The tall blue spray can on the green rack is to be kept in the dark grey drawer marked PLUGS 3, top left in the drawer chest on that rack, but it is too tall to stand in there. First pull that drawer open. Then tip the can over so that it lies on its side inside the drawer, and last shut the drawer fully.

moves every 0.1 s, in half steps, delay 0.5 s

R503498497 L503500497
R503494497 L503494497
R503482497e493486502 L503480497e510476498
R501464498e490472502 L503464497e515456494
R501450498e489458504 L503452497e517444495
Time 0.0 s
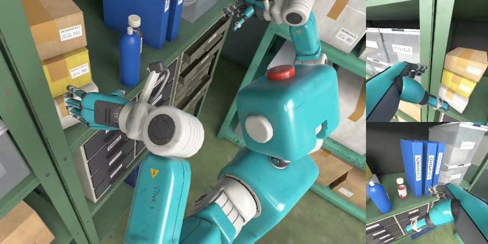C553 R547601411427567487482500598063t510492581i514569582m503570583r492570580l481569568e609620395 L480585324475554580597513522063t510508581i514431582m503430583r492430580l481431568e506602258

R503444497e486454502 L503444497e516442500
R503452497e492458501 L501450498e513448500
R501460498e494462501 L501460498e508454499
R501462498e497464500 L501462498e505456497
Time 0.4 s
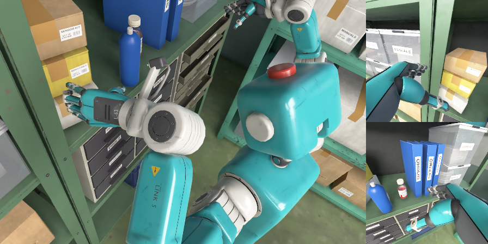C553 R547597411427567487482500598063t510492581i514569582m503570583r492570580l481569568e607617395 L480581324475554580597513522063t510508581i514431582m503430583r492430580l481431568e508597258

R501462498e499462502 L501462498e505456497
R501470498e504468501 L501470498e504460495
Le503478497
hold
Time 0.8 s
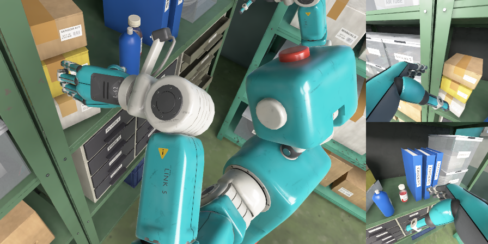C553 R547587411427567487482500598063t510492581i514569582m503570583r492570580l481569568e606608395 L480571324475554580597513522063t510508581i514431582m503430583r492430580l481431568e511586257

hold
hold
R501498496
L501500496t500495501i500504501m500506500r500506500l500504502
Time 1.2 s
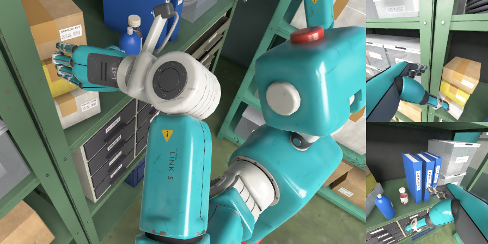C553 R547581412427567487482500598063t510492581i514569582m503570583r492570580l481569568e607602395 L480565324475554580597513522063t510508581i514431582m503430583r492430580l481431568e512579256

L498510496503500497500t500488501i500512501m500512500r500512500l500509504
L495524496506498492500t500487500i500513500m500512500r500512500
L488548498510498485500t500489500i500510500m500512500r500512500l500508502
L480570499513496477500t500492500m500505500r500505500l500508501
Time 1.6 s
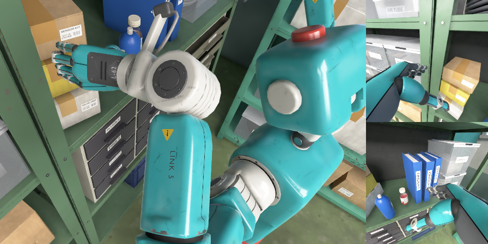C553 R547581412427567487482500598063t510492581i514569582m503570583r492570580l481569568e606602395 L480565324475554580597513522063t510508581i514431582m503430583r492430580l481431568e512579256

L478586502517496473500t500495500i500505500m500505500r500505500
L477594507519494469500t500492499m500502499r500503500l500504500
L478594511518492468500t502477494i500512498m500506499
L483592515517492470500t500491498i500505499m500503499e434604531
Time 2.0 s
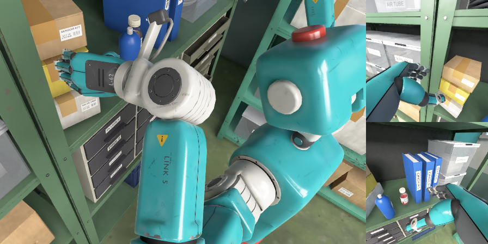C553 R547581411427567487482500598063t510492581i514569582m503570583r492570580l481569568e606602395 L478570324477552582597506523041t510494582i514444583m503443583r492443580l481441572e509583255

L486588520515492471500t500506501i500498500m500500501e431630557
L488586521515492471500e454628563
L491590521515490471500e486608543
L494596521517488470500i500499500
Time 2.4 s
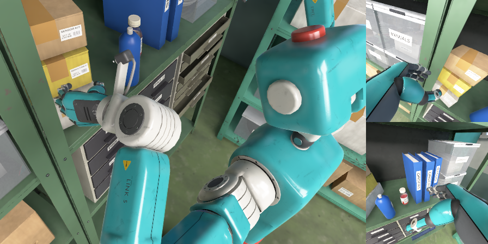C553 R547581411427567487482500598063t510492581i514569582m503570583r492570580l481569568e606602395 L473589326484545588595482527024t510483581i514451583m503449582r492448580l481447572e500597255

R505498497 L498598522517488470500
L500600523517488470500
L504602527517488470500
L507602529515488469500
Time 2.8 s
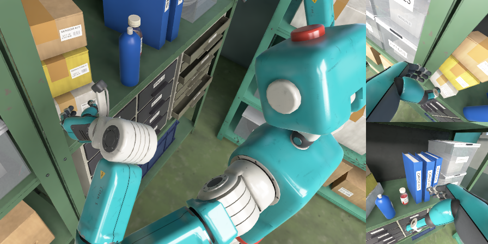C553 R546581412427567487482500598063t510492581i514569582m503570583r492570580l481569568e607602395 L470608331487538592587459529029t510488582i514449583m503449583r492448580l482447572e490623266

L512600530515486469500
L515600530517486470500
L518600532517486470500
L521600535515486471500e564564541
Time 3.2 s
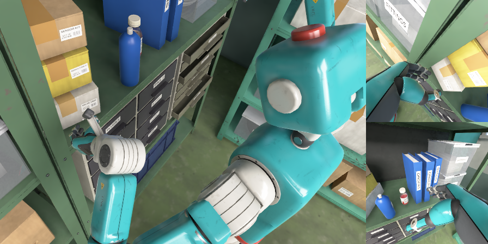C553 R547581411427567487482500598063t510492581i514569582m503570583r492570580l481569568e607602395 L469629337486529595572438530030t510489582i514449583m503449583r492448580l482448572e496640269

L521598538514484470500e574562555
L523596539514484470500e568548552
L524594540514484470500e562534550
L526594541514484470500
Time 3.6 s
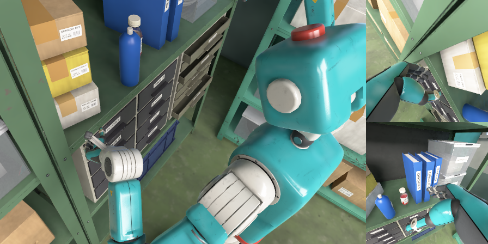C553 R547581411427567487482500598063t510492581i514569582m503570583r492570580l481569568e607602395 L472651344482521596553420528030t510489582i514449583m503449583r492448580l482448572e506653273

L527594543514482470500
L527594543514482470500
L529588544513484472500
L527582543511484473500
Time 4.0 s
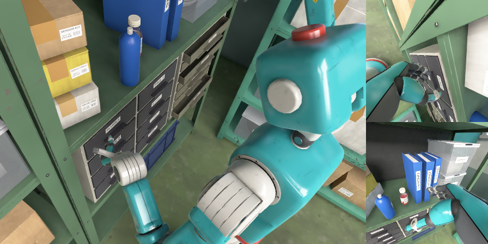C553 R547581412427567487482500598063t510492581i514569582m503570583r492570580l481569568e606602395 L476671353475516596531408523030t510489582i514449583m503449583r492448580l482448572e521664283

L513564538510486478500
L492542532507490485500
L478520524
L475506516
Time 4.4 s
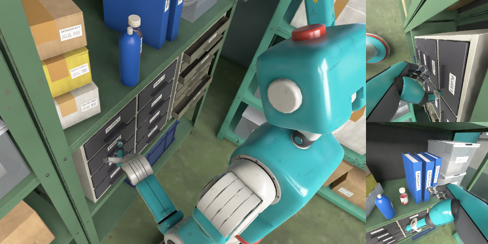C553 R547581412427567487482500598063t510492581i514569582m503570583r492570580l481569568e606602395 L482691363466513593508402516030t510489582i514449583m503449583r492448580l482448572e530666293

L481500508
hold
hold
hold
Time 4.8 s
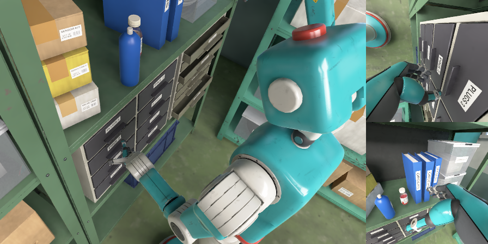C553 R547581412427567487482500598063t510492581i514569582m503570583r492570580l481569568e606602395 L481701370461512591496401511030t510489582i514449583m503449583r492448580l482448572e529665302

hold
L500498497501500498500
L496500502t500495500i500505500m500506500r500505500l500506500
L480506515
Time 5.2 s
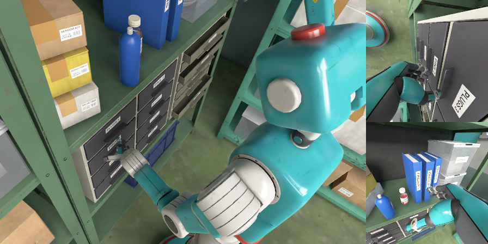C553 R547581412427567487482500598063t510492581i514569582m503570583r492570580l481569568e607602395 L479701372461512591496401511030t510489582i514449583m503449583r492448580l482448572e526664304

L469508526t500495500i500505500m500506500r500505500l500506500
L468504523t500495500i500505500m500506500r500505500l500506500
L477500512t500495500i500504500m500506500r500505500l500505500
L489498504t500495500i500505500m500506500r500505500l500505500
Lt500495500i500505500m500506499r500505500l501505500
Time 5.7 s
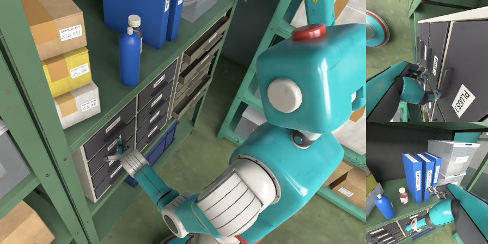C553 R547581412427567487482500598063t510492581i514569582m503570583r492570580l481569568e606602395 L478702373461512591495401511026t510487582i514451583m503451583r492451580l481450572e524663306

L501496496t500495500i500505500m500506500r500505500l501505500
Lt500495500i500505500m500506500r500506500l500505500
Li500505500m500505500r500506500l500505500
Lt500499499i500505500m500501499r500505500
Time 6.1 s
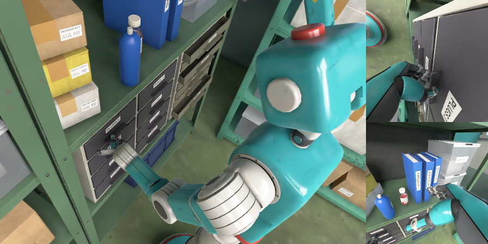C553 R547581412427567487482500598063t510492581i514569582m503570583r492570580l481569568e607602395 L472703377461512591495401511013t510481582i514457583m503459583r492457580l481457572e519660312

Lt500492498i500503499m500503498r500507500l501505500
L504498495t503472485i499512493m501509495r501504498
L510498490t507460468i498520486m501514492r502508496
L521498484t510458456i498524481m501516489r503510494l500501500e511512480
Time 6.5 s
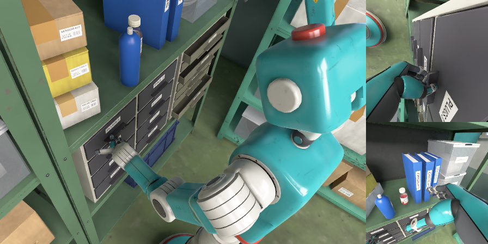C553 R547581412427567487482500598063t510492581i514569582m503570583r492570580l481569568e607602395 L472703377461512591495401511004t510477583i514463583m503464584r492463581l482463572e519660312

L538498472t509460458m500517489r501507496
L559500455t507460458m501518488
L578500442i498524483m501517489r499505497
L587498437t507459457i498523483r501506497
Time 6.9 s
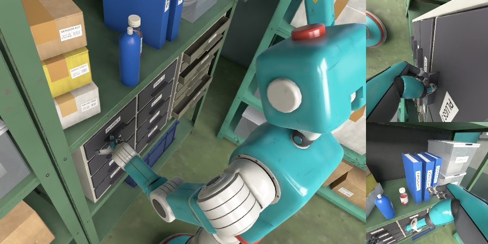C553 R547581412427567487482500598063t510492581i514569582m503570583r492570580l481569568e607602395 L472703377461512591495401511001t510476582i514465582m504465583r491466581l482468572e520660311

L589500438e565510442
L586500438e556504440
L586500438e558496441
L582500440t506460458i498524482m501518487e555490444
